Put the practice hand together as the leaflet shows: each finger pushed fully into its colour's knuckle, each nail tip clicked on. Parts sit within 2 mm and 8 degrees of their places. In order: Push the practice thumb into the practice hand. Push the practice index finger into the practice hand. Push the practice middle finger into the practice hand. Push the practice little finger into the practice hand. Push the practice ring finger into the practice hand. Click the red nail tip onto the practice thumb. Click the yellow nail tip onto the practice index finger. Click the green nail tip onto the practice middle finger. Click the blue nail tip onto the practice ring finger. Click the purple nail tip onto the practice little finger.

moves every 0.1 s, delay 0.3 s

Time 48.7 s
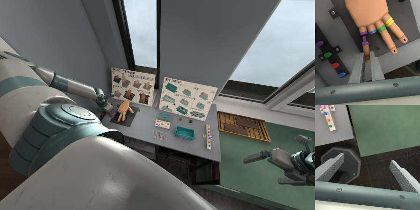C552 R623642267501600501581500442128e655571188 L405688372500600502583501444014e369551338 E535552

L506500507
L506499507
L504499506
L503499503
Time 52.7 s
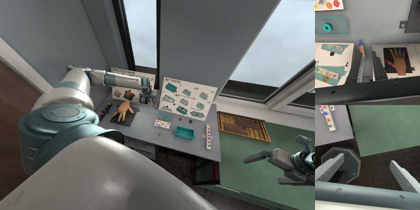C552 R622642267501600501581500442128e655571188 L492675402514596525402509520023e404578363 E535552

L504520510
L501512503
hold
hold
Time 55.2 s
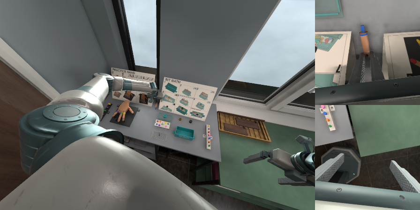C552 R622642267501600501581500442128e655571188 L501698417514596525403508522014e425592366 E535552

L490452484
L484449472
L476454460499496500500
L464470452499483500500
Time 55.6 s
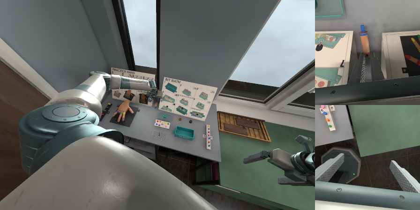C552 R622642267501600501581500442128e654571188 L500691415514596525403508522014e421588366 E535552

L455486451499468501500
L449497457499454502500
L447500465499446502500
L446500471499441502500e488501492
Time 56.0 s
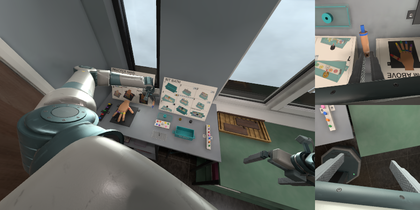C552 R622642267501600501581500442128e655571188 L493675404513596527402509515014e408580364 E535552

L446500473499439502500
L446500474498438502500
L446500474498438502500
L446500474498439502500
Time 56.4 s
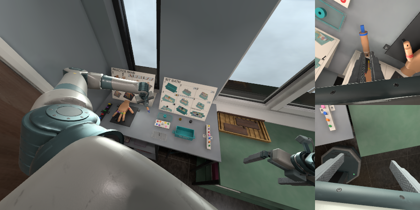C552 R622642267501600501581500442128e655571188 L472674389492596527415508448013e398579358 E535552

L447500474498439502500
L448500474497439501500
L450499474497439500500
L451499474498439500500
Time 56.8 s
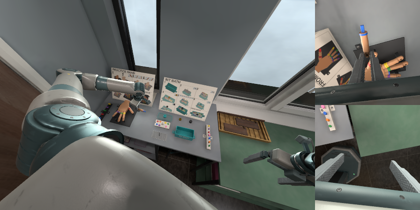C552 R622642267501600501581500442128e655571188 L453674381475596511475505403013e392578355 E535552

L452499475498440499500
L451499475499442499500
L450498475499446499500
L452498477499459499500
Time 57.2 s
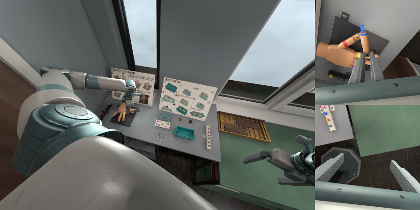C552 R622642267501600501581500442128e655571188 L438675373474596491540502408013e384572350 E535552

L456498480499473499500
L466499484500487499500
L475499488500494500500
L486499493
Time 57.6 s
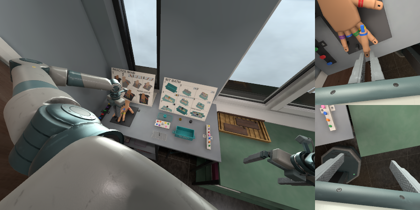C552 R623642267501600501581500442128e655571188 L418674364488596475590500456013e372555341 E535552

hold
hold
hold
L500506499501500502500
